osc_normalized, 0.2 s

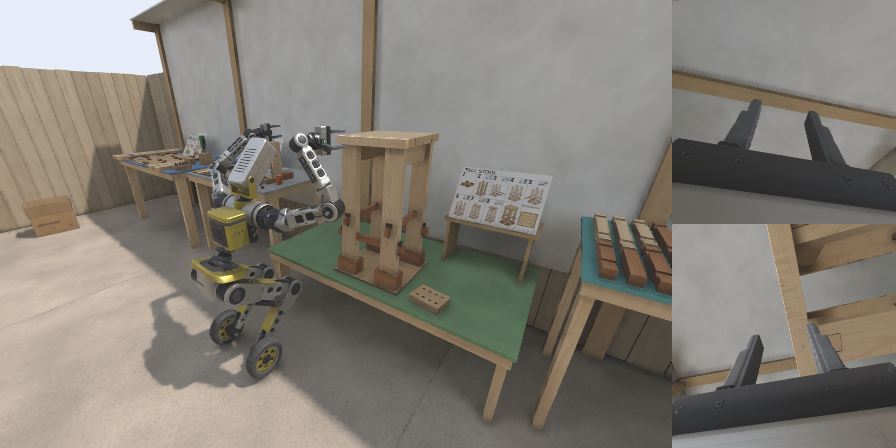R 281 -419 748, 97 -25 0, 0 0 -100, 52. L 575 340 735, 99 -15 6, -5 2 100, 52. Base. Camera -691 -1182 870, 71 59 -38, 63 -77 -1

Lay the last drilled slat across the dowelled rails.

done
